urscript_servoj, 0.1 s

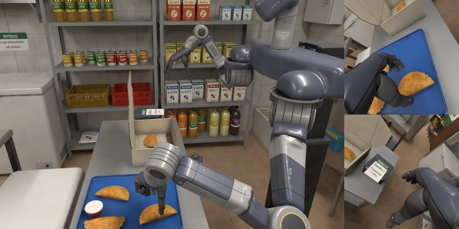R joints 100 74 -37 106 88 -107 -3, 308 -468 1148, 0 0 -100, 100 0 0, 96, tips 15 -12 123, 21 106 124, 4 106 125, -13 107 122, -28 104 102. L joints 59 56 -63 92 82 -92 -49, 463 223 957, -1 2 -100, -29 96 3, 70, tips 15 -5 124, 24 -90 126, 6 -90 125, -10 -41 66, -22 -39 60. Torso joints 589. Base. Camera 480 814 1496, -10 -91 -41, -99 11 0
servoj([1.7495, 1.2930, -0.6521, 1.8479, 1.5334, -1.8715, -0.0530]) # right
rq_move(0) # right
set_thumb([0.015, -0.012, 0.123]) # right
set_index([0.021, 0.106, 0.124]) # right
set_middle([0.004, 0.106, 0.125]) # right
set_ring([-0.013, 0.107, 0.122]) # right
set_little([-0.028, 0.104, 0.102]) # right
servoj([1.0242, 0.9788, -1.0932, 1.6138, 1.4398, -1.6011, -0.8568]) # left
rq_move(69) # left
set_thumb([0.015, -0.005, 0.124]) # left
set_index([0.024, -0.090, 0.126]) # left
set_middle([0.006, -0.090, 0.125]) # left
set_ring([-0.010, -0.041, 0.066]) # left
set_little([-0.022, -0.039, 0.060]) # left
set_torso([0.589])
set_base([0.000, 0.000, 0.0000])

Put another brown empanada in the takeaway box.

servoj([1.0375, 0.9307, -1.1215, 1.6032, 1.3974, -1.5720, -0.8896]) # left
rq_move(67) # left
set_thumb([0.015, -0.004, 0.124]) # left
set_ring([-0.010, -0.041, 0.065]) # left
set_little([-0.021, -0.039, 0.059]) # left
set_base([0.000, 0.000, 0.0001])
